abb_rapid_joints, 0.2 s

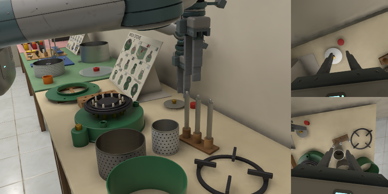R joints 98 33 -90 91 -84 94 -117, 655 -180 1041, 0 0 -100, -9 -100 0, 54. L joints 90 14 -107 61 99 -75 46, 746 97 870, -1 0 -100, 0 -100 0, 54. Torso joints 707. Base. Camera 321 -879 1274, 24 90 -37, 96 -27 -5
T_ROB_R: MoveAbsJ [97.7,33.2,-89.7,90.8,-83.6,94.2,-116.8], vmax, fine, tool0;
T_ROB_R: g_MoveTo 54.3;
T_ROB_L: MoveAbsJ [90.2,13.7,-107.1,61.1,98.7,-75.3,46.2], vmax, fine, tool0;
T_ROB_L: g_MoveTo 53.7;
Set_torso [707.2];
Set_base [0.0,0.0,0.0];

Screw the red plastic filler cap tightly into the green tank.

T_ROB_R: MoveAbsJ [97.7,33.2,-89.7,90.9,-83.6,94.2,-116.8], vmax, fine, tool0;
T_ROB_L: MoveAbsJ [86.6,6.3,-105.4,42.4,99.3,-76.9,35.2], vmax, fine, tool0;
Set_base [0.0,-0.1,0.0];
